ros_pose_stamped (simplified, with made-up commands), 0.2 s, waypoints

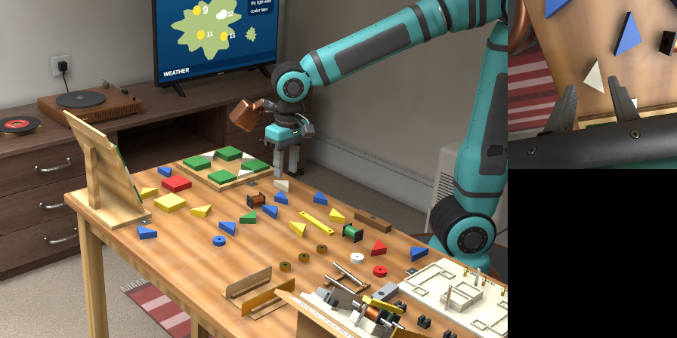R 485 -228 51, 0 0 -100, 99 16 0, 40. Base. Camera 1343 897 702, -51 -75 -42, -83 55 3
pose: {position: {x: 0.4845, y: -0.2282, z: 0.0507}, orientation: {x: 0.647, y: 0.763, z: 0.000, w: 0.001}}
gripper: {position: 0.0399}
base: {forward: 0.0000, left: 0.0000, turn_left: 0.000}

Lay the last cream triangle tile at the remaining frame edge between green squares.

pose: {position: {x: 0.4834, y: -0.2299, z: 0.0267}, orientation: {x: 0.649, y: 0.760, z: 0.003, w: 0.001}}
base: {forward: 0.0000, left: -0.0001, turn_left: 0.000}
